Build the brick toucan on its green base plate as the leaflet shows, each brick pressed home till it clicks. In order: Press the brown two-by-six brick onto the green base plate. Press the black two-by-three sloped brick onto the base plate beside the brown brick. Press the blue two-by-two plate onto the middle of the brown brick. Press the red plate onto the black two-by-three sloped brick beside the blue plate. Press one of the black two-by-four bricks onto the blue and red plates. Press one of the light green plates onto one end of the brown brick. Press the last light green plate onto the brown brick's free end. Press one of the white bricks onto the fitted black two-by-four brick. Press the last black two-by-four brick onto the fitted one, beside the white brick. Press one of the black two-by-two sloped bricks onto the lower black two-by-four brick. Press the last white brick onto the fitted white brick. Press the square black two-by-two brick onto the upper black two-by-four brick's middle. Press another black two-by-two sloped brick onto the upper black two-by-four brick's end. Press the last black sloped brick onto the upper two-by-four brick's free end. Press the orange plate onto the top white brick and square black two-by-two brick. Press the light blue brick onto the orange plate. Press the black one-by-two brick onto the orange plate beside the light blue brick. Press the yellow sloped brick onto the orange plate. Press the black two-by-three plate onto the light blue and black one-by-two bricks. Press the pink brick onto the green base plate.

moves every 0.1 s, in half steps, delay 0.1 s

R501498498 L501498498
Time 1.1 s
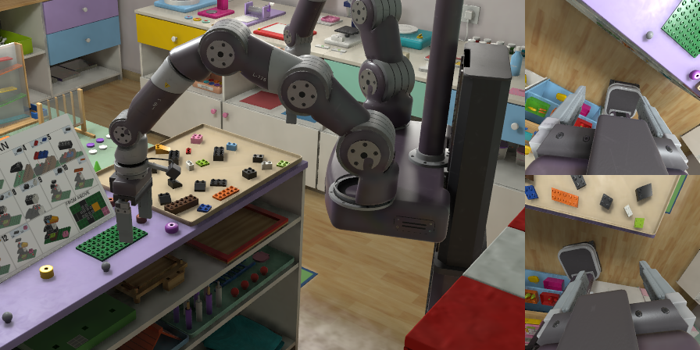C528 R526704733499600501524499597094e549591698 L437712589500600500524500597094e487608578

R503492490500498500500 L510494494500498500500
R503480479500494500500 L524486486500496500500
R502460460500490500500 L545474472500494500500
R502442442500484500500 L568464460500490500500
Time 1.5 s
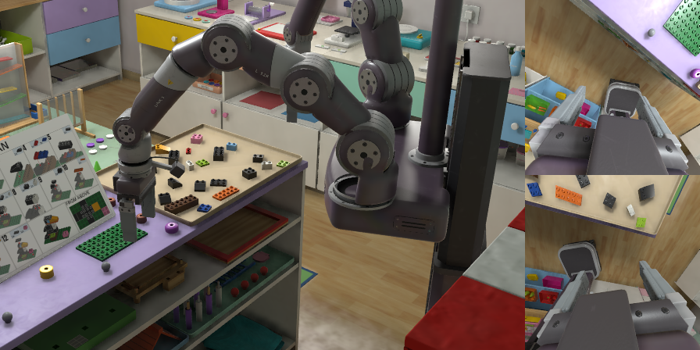C528 R526702730500600501521499598094e550589696 L440710587500600500522500597094e488605578

R503432429498480499500 L581456453500486500500
R502430426498480499500 L584454450500486500500
R501440439498484499500 L584454450501486498500
R503460458498488499500 L584454450499486497500
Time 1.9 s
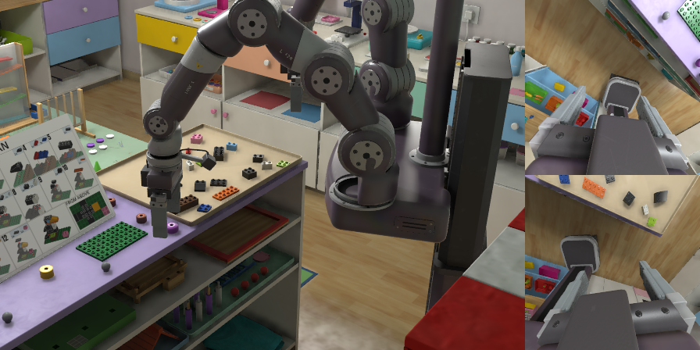C528 R526687715500600501507499600094e555580681 L457701576499600500513500599094e500592572

R501478478 L583454452499486497500
R499490493 L583454452499486497500
L583454452498486499500
L583454452498486499500
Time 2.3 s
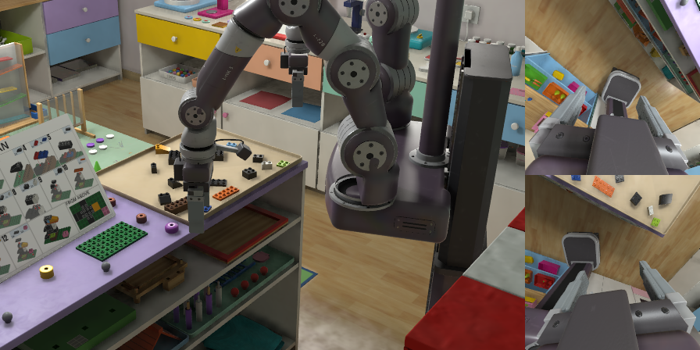C528 R526683711500600500503500600094e559577675 L475691566499600500502500600094e516580566

L570462461499488497500
L549474472499492497500
L529484484499496497500
hold
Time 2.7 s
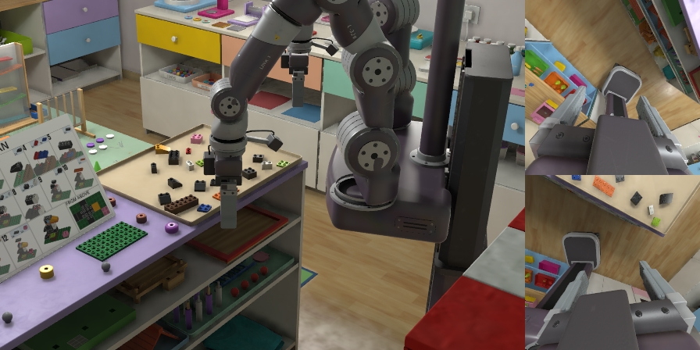C528 R526683711500600500503500600094e559577675 L488684558499600500494500600094e532574563

hold
hold
hold
hold
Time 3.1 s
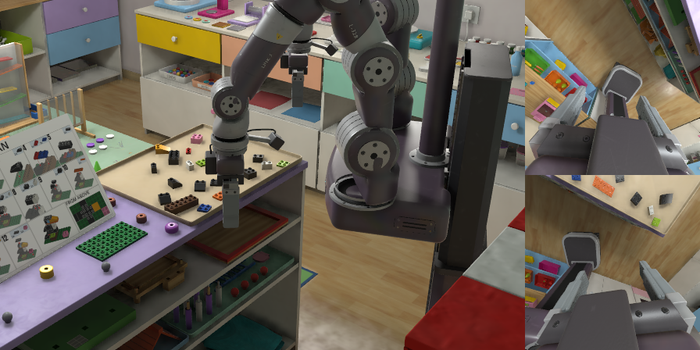C528 R526683711500600500503500600094e559577675 L489683558500600500494500600094e534574563

hold
R504498497 L504498497
hold
L501498498
hold
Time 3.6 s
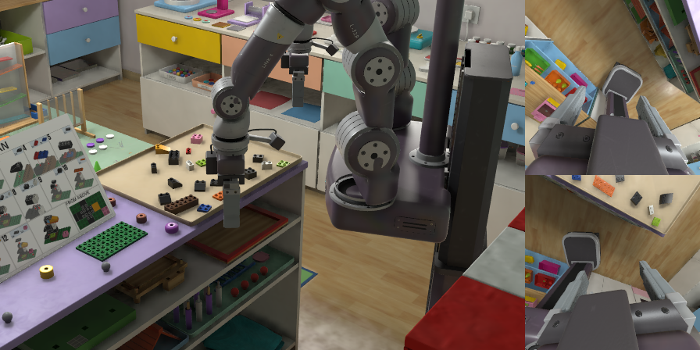C528 R526683711500600500503500600094e559577675 L489683558500600500494500600094e534574563

hold
B500500501
B501497506
B501492516
B502486528
B504481539
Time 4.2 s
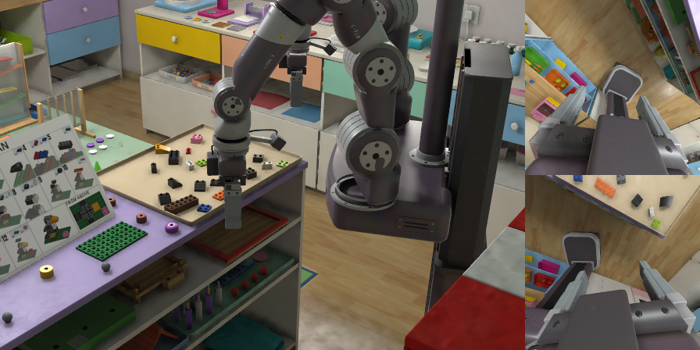C528 R524683710500600500501500600094e558577676 L490683557500600500492500600094e535574564

R502500505 B505477548
B506473556
B507470563
B507468569
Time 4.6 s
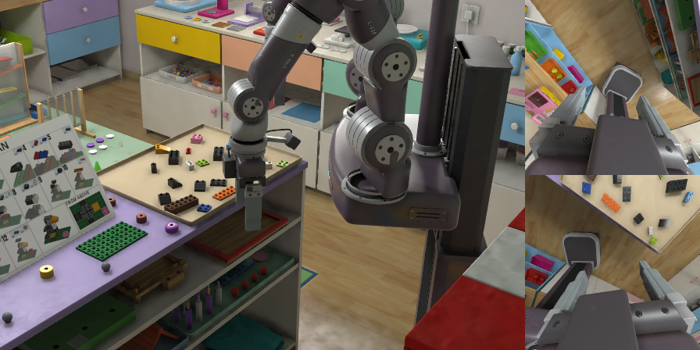C528 R510683712500600500487500599094e548577683 L498683555500600500478500597094e542574568

B508465574
B508463576
B508463577
B509464577
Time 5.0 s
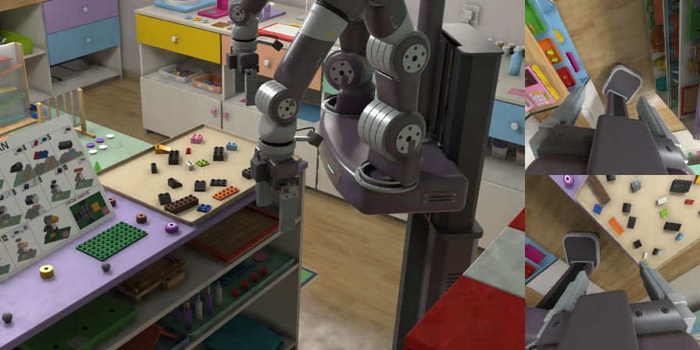C528 R488683710500600500465500594094e532577689 L512683554500600500457500590094e551574576

B509465574
B508467570
B507469565
B506473558
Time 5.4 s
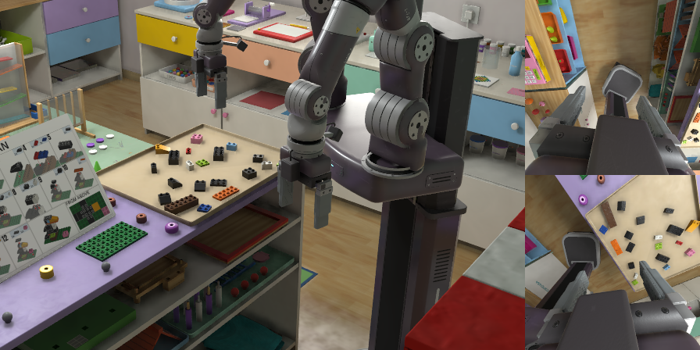C528 R466683703500600500445500583094e514577693 L525683557500600500437500578094e558574587

B504477549
B503481540
B503485530
B502491519
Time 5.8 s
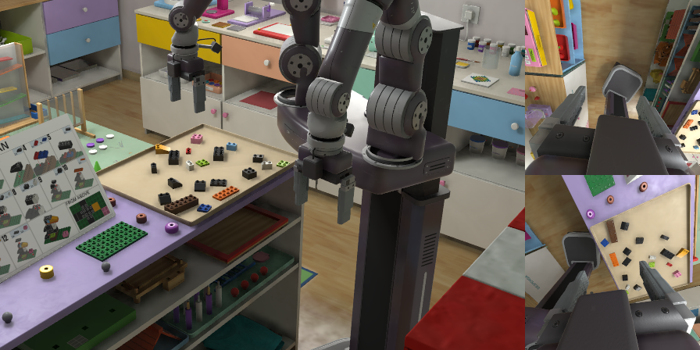C528 R453683695500600500432500574094e502577692 L533683560500600500426500567094e562574595

B501496508
hold
hold
hold
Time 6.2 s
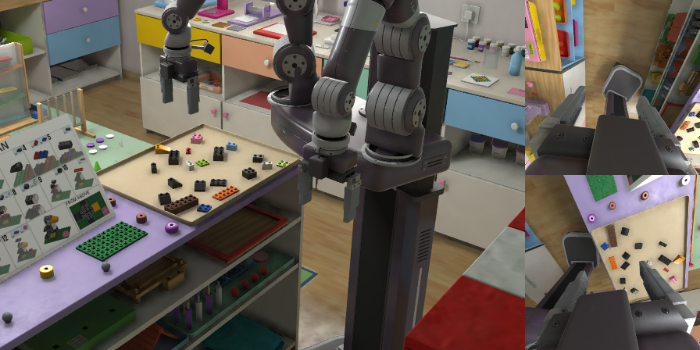C528 R450683693500600500430500571094e499577692 L535683560500600500424500564094e562574597

hold
hold
R500516500
R502538501
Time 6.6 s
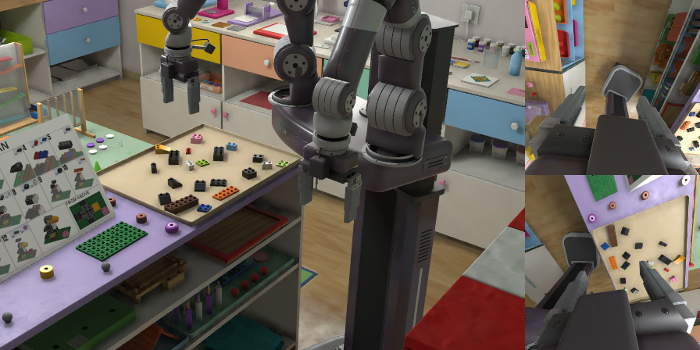C528 R450683693500600500430500571094e499577692 L535683560500600500424500564094e562574597

R503564499
R501586498500500500460
R500598500500500500460
R500602500499500502460
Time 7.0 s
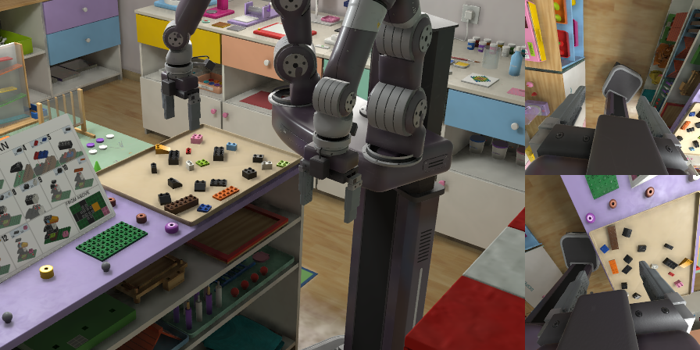C528 R450697693501600500430500571079e488582692 L535683560500600500424500565094e563574597

R501602498499498502476
R501602498
R503600499
R502596501
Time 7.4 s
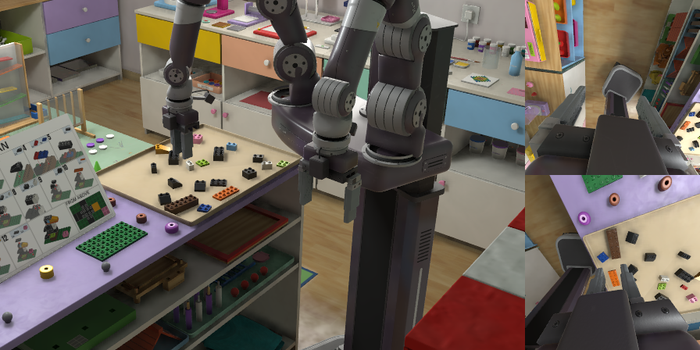C528 R450720692501600500429501571030e472597692 L535683560500600500424500565094e563574597

R500586500
R501576498
R503558499
R502540501
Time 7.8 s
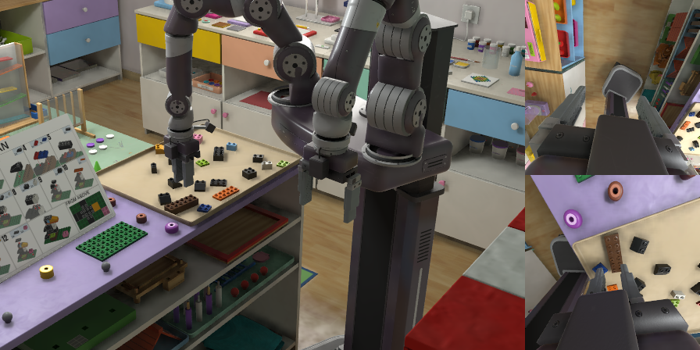C528 R450740692501600500429501571030e461614692 L535683560500600500424500565094e563574597

R502520501e499520502 Le498500499
hold
hold
hold
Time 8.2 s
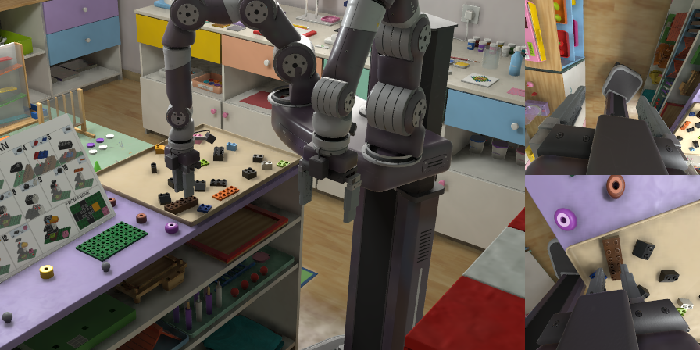C528 R450746692501600500429500571030e459620692 L535683560500600500424500564094e562573597

R495512502e502514501 Le498500499
R490524501e502528501 Le500498500
R490528501500502500500e502532501 Le500498500
R495526502e502528501 Le500498500
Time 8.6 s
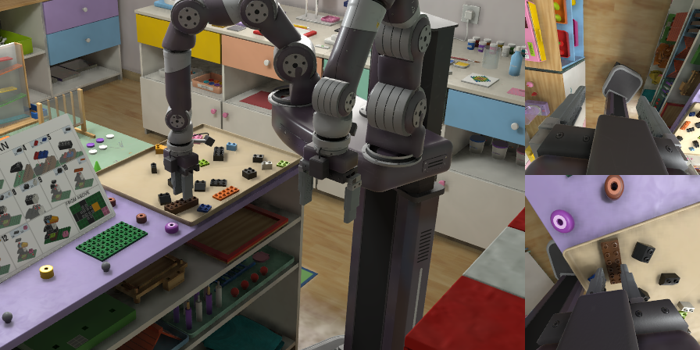C528 R449749692500600500429500571030e459623692 L535683560500600500424500565094e562573597

R500516500e499518502
Re500504500
hold
hold
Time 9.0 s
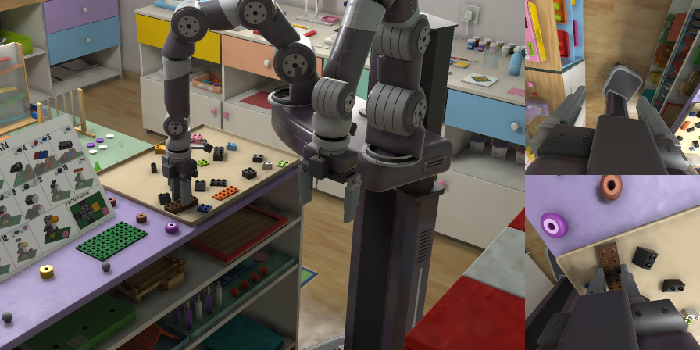C528 R448753692500600500430500571030e459627692 L535683560500600500424500564094e562573596

hold
R500498500500500500483
hold
R502498501
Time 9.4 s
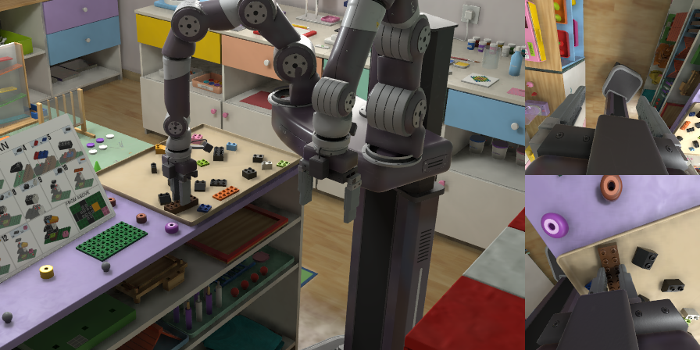C528 R447753692500600500430500571024e459627692 L535683560500600500424500564094e562573596

hold
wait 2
R502474501
R499452497500502500500
R491444488500512500500
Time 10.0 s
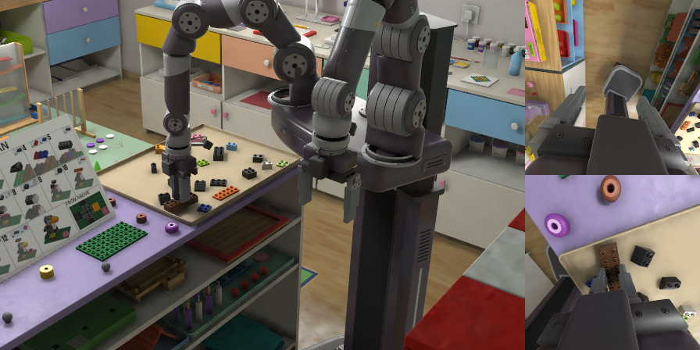C528 R447749693500600500430500572024e460625692 L535683560500600500424500564094e562573596

R479446475500522500500
R469464465500530500500
R465486460500534500500
R461498458500536500500
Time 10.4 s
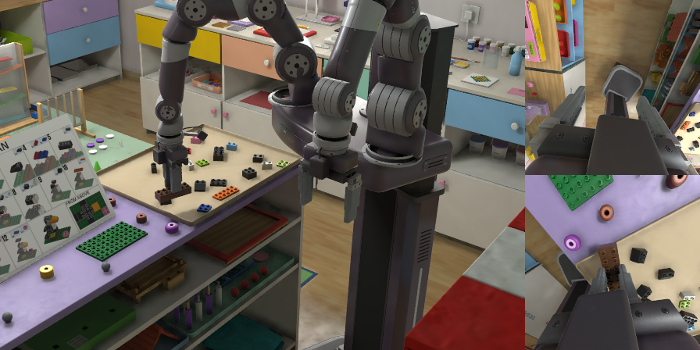C528 R442740686500600500445500583024e463616688 L535683560500600500424500564094e562573596

R460498457500538500500
R464498457500536500500
R464498457499536502500
R463498459499538502500
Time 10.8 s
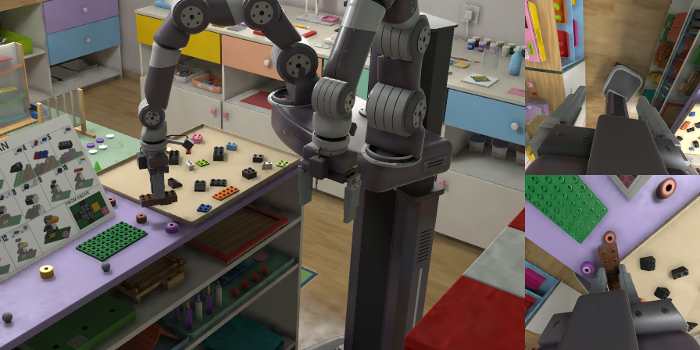C528 R433740677501600501470500595024e461619682 L535683560500600500424500565094e562573597

R463498459499538502500
R462498456499536502500
R464498457500536500500
R463498459500536500500
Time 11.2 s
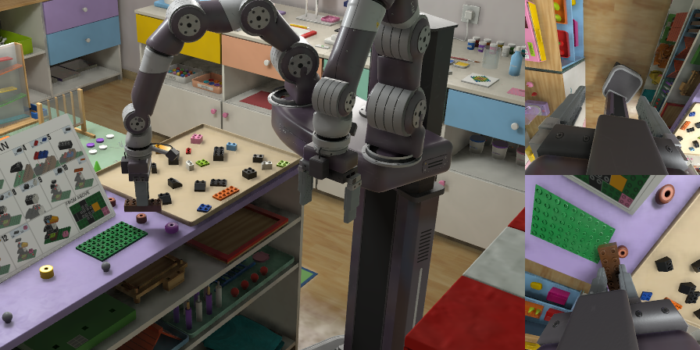C528 R425740667500600500498500600024e458622676 L535683560500600500424500565094e562573597

R461498458499536502500
R461498458499538502500
R464498457499538502500
R463498459500536500500
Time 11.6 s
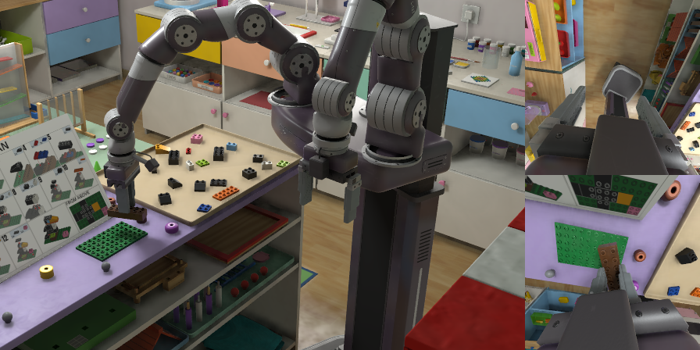C528 R416740658501600500527500596024e456627671 L535683560500600500424500565094e562573597

R463500459500536500500
R465512460499536502500
R468524462499532502500
R479530475499520502500
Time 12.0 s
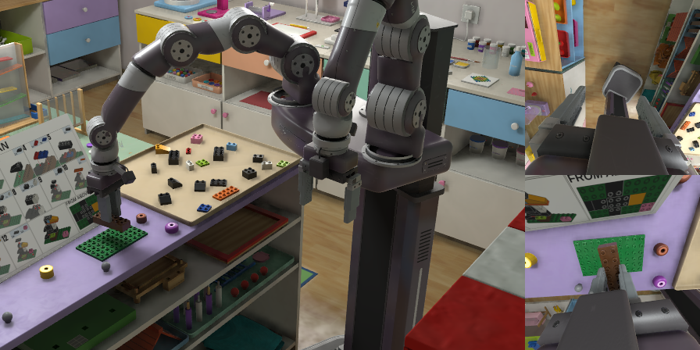C528 R408742649501600500552499585024e454634666 L535683560500600500424500565094e562573597

R491532491499510502500
R498518499
R502504501
hold
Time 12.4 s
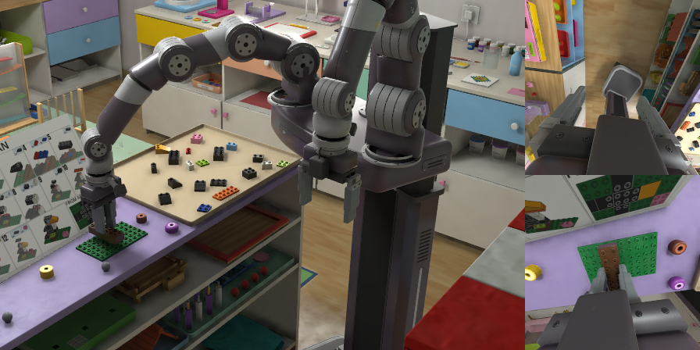C528 R405747646501600500558500581024e452642664 L535683560500600500424500565094e563573597

hold
R502502501
R503506499
R503508499
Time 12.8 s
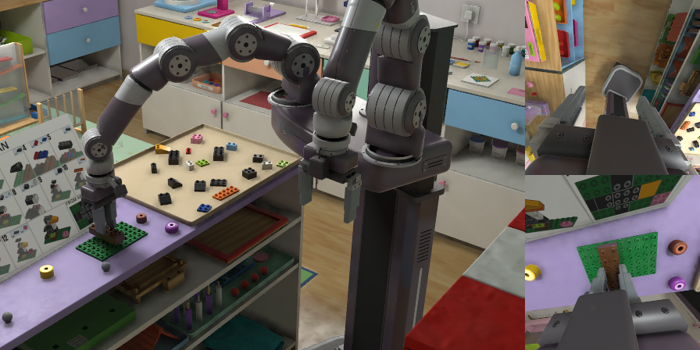C528 R406748646501600500558500581024e452642664 L535683560500600500424500564094e562573597

R503508499499500502500
R503508499
R502508501
R499506502
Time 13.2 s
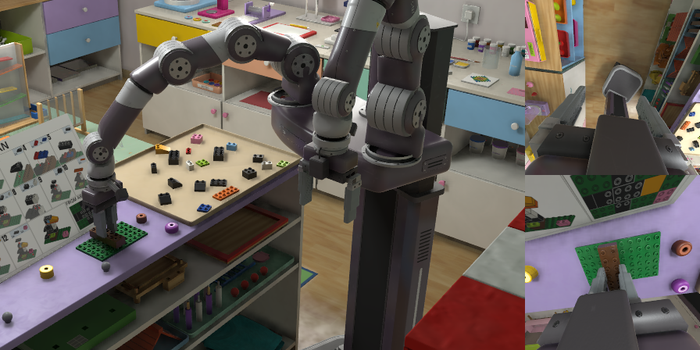C528 R406750646500600499558501581024e452644664 L535683560500600500424500564094e562573597

R499504502
R503502504
R504500505
R504500500
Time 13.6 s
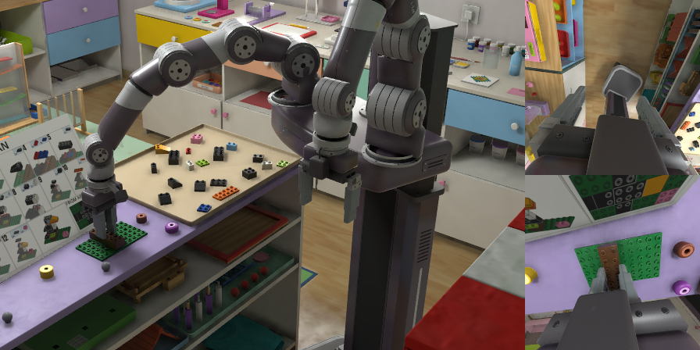C528 R406751646500600499558501581024e452645664 L535683560500600500424500564094e562573597

R505500496
R501500498
R498500504
R500504504
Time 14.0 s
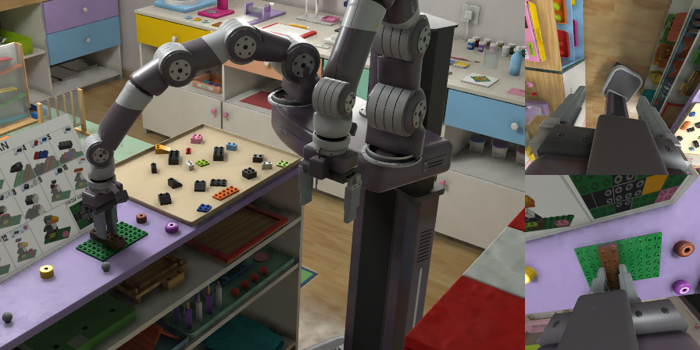C528 R406751646500600499558501581024e452645664 L535683560500600500424500565094e562573597

R502508501
R504514502
R504518502
R504522502
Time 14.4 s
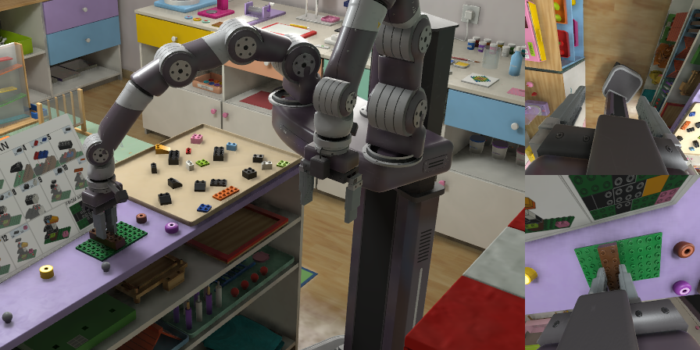C528 R405751646500600499558501581024e452646664 L536683560500600500424500564094e562573597

R504528502
R504532502
R504534502
hold
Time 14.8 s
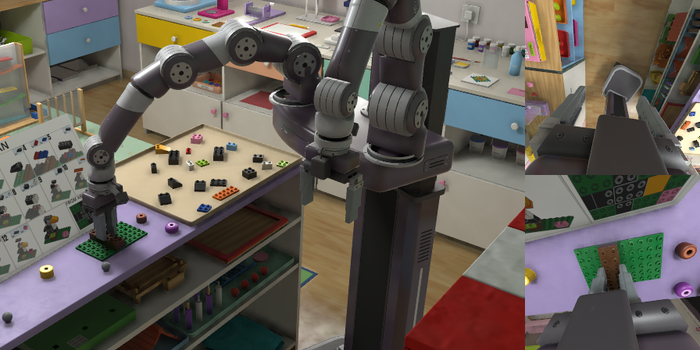C528 R405752646499600499558501581025e452647664 L536683560500600500424500565094e562573596

hold
hold
R502512501
R502498501499502497510
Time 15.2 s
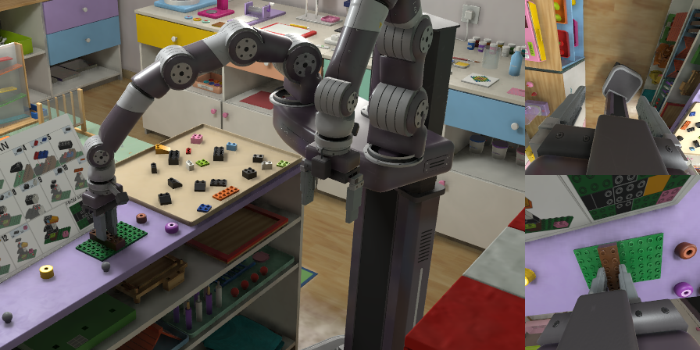C528 R405752646499600499558501581024e452647664 L536683560500600500424500565094e562573596

R502496501499502497508
R504496502
hold
R504492502
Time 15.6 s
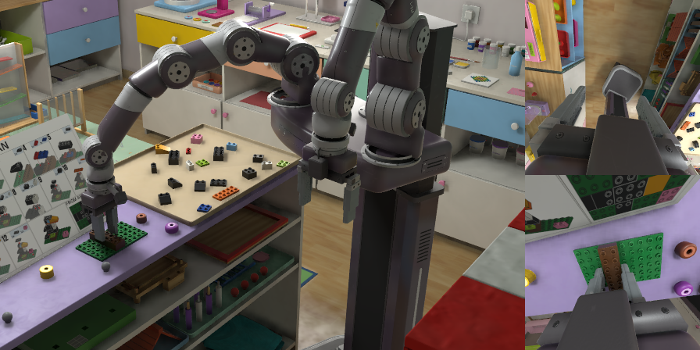C528 R405752646500600499559500581032e452646664 L535683560500600500424500565094e562573597

R502474501
R504454505
R519448524500504500500
R538454548500510500500
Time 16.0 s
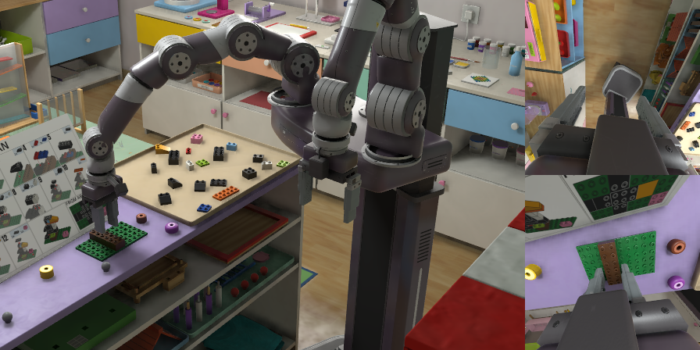C528 R406745647500600499559501581032e452641665 L535683560500600500424500564094e562573597

R554472568502516501500
R562490582503520499500
R565498586501520498500
R565500586501520498500
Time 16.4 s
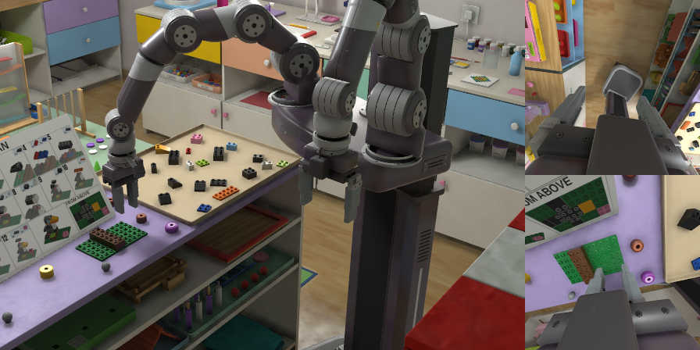C528 R418740662500600499569501573032e456627672 L535683560500600500424500564094e563573597

R565500586503520499500
R566500584503520499515
R566500584501520498500
R566498587500520500500
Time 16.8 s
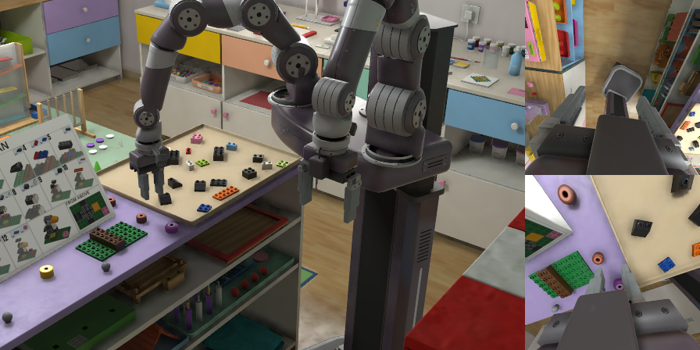C528 R432741681500600500579500561046e459620683 L535683560500600500424500564094e562573597

R565498586500520500500
R566500584501520498500
R565500586501520498500
R565500586501520498500
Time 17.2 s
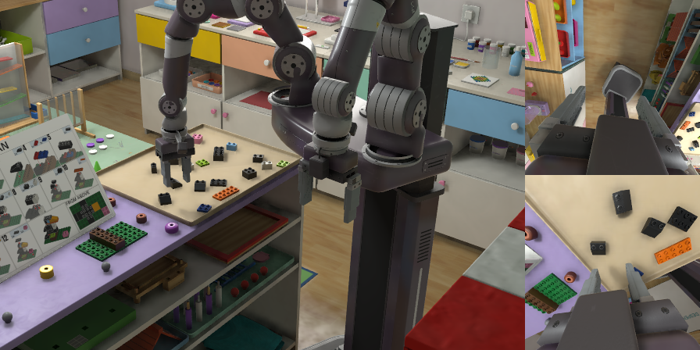C528 R446741700500600499587500549047e463617696 L535683560500600500424500564094e562573596

R566500584503520499500
R566500584502520501500e545498568 Le500498500
R564498583500520500500e559502567 Le500496500
R563498585500522500500e563502564
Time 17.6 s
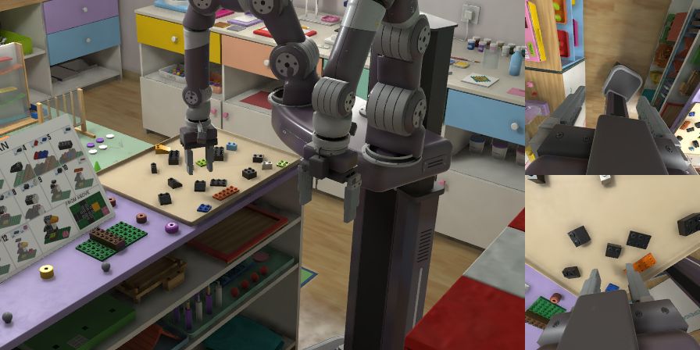C528 R460741718500600500594500535047e470615712 L535683560500600500424500565094e562573596

R563498585500520500500e556502565
R563500585500520500500e553502566
R564500588500520500500e555502567
R565500586501520498500e555502562
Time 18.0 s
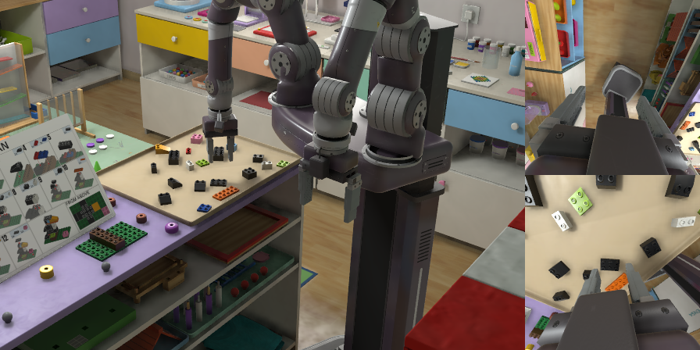C528 R474741737500600499598501520047e482616727 L535683560500600500424500565094e562574597

R565500586503520499500e556506556 Le500498500
R565500586503520499500
R562500587501520498500
R563502585501520498500
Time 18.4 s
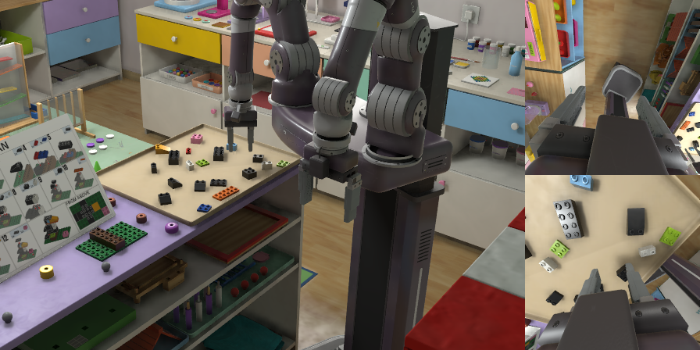C528 R488741756500600500600500505047e495616740 L535683561500600500424500564094e562573597

R556512576501518498500
R548524563503514499500
R531532540503510499500
R514532517
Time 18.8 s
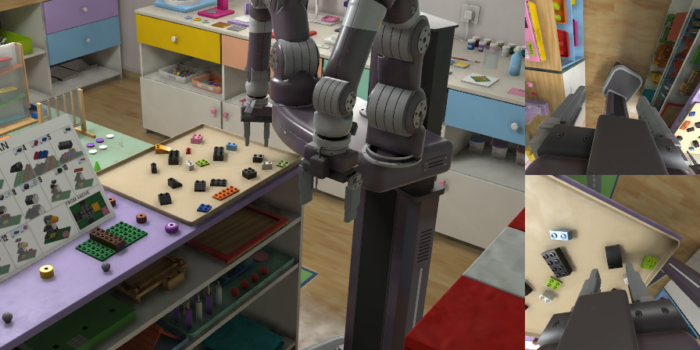C528 R500745771500600500600500493047e506621749 L536683561500600500424500565094e562573596

R503520506
hold
hold
R501498498
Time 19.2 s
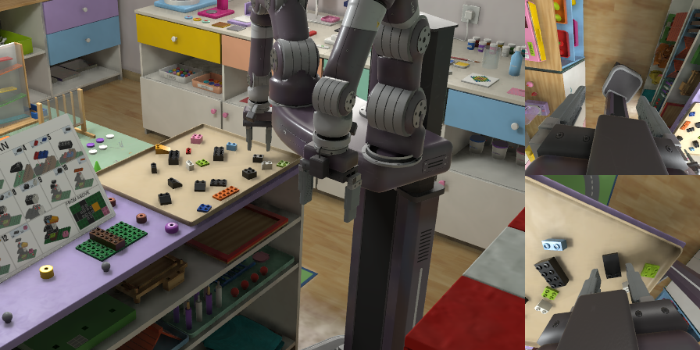C528 R501749772500600500600500492047e506626751 L535683561500600500424500564094e562573597

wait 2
R499500497
hold
R499498497
hold
